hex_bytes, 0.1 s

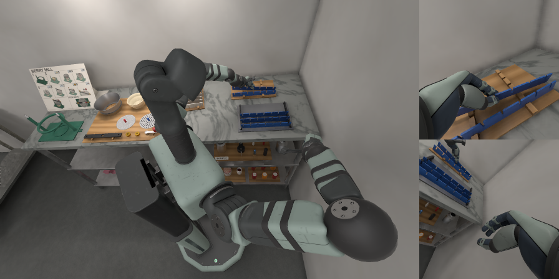R 294 678 407, 8 99 15, 47 -17 87, 14, tips 13 26 105, 20 53 106, 5 52 106, -9 34 55. L 168 811 968, 57 82 -2, -6 1 -100, 0, tips 12 -31 105, 20 -42 106, 5 -45 105, -8 -34 53. Base. Camera 862, -11 81 58, 99 13 0

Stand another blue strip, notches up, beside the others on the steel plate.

8027F87FB800800800D3380080080080080080080080080080080080082A8057C2800800800FFF800800800800800800800800800800800800800800800
